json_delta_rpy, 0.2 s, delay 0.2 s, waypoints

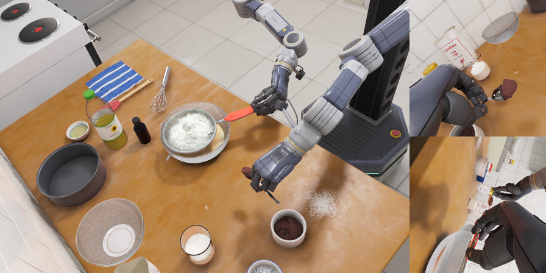R 624 18 98, 85 -33 -41, 37 93 2, 22, tips 15 26 125, 21 64 125, 4 61 126, -12 57 122, -28 59 109. L 814 236 121, 25 -10 -96, -96 10 -26, 2, tips 16 -37 125, 24 -55 126, 6 -55 126, -10 -41 60, -22 -40 55. Camera 1116 610 928, -28 -58 -77, -77 61 -18

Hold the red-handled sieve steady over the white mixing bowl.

{"right": {"position": {"x": -0.9, "y": -0.3, "z": -0.5}, "rotation": {"roll": 0.0, "pitch": -0.1, "yaw": -0.5}, "grip": 0.07, "thumb": {"thumb_x": 0.2, "thumb_y": 4.5, "thumb_z": -1.2}, "index": {"index_x": -0.1, "index_y": -0.5, "index_z": 0.2}, "middle": {"middle_x": 0.3, "middle_y": -2.1, "middle_z": -0.6}, "ring": {"ring_x": 0.0, "ring_y": -0.3, "ring_z": -0.1}, "little": {"little_x": 0.2, "little_y": 1.3, "little_z": 0.0}}, "left": {"position": {"x": 1.8, "y": -46.7, "z": 9.7}, "rotation": {"roll": -1.3, "pitch": -0.4, "yaw": -3.9}, "grip": 0.00, "thumb": {"thumb_x": 0.6, "thumb_y": -6.3, "thumb_z": -1.6}, "index": {"index_x": -0.3, "index_y": 3.7, "index_z": -0.9}, "middle": {"middle_x": -0.3, "middle_y": 3.4, "middle_z": -1.3}, "ring": {"ring_x": -0.1, "ring_y": -0.1, "ring_z": -0.3}, "little": {"little_x": 0.3, "little_y": 0.0, "little_z": 0.0}}}
